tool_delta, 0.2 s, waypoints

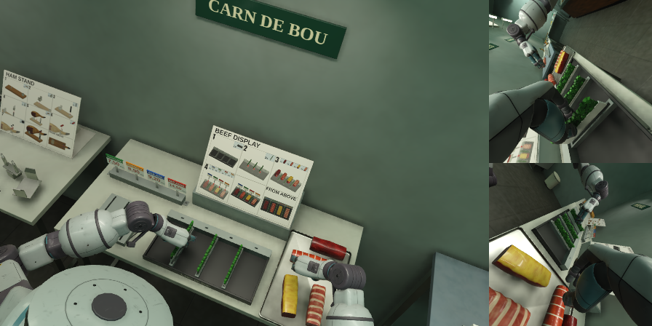R 369 1347 702, 18 87 47, -93 0 37, 22, tips 21 37 153, 30 79 155, 6 79 154. L -92 1404 829, 19 87 46, -93 0 37, 3, tips 21 -46 153, 30 -68 155, 5 -70 154. Base. Camera 1492, 8 75 66, 99 -11 0

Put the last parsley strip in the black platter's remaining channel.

R500500500t500500500i500500500m500500500 L500500500500500500497t501486496i499510497m501505498 B500500500
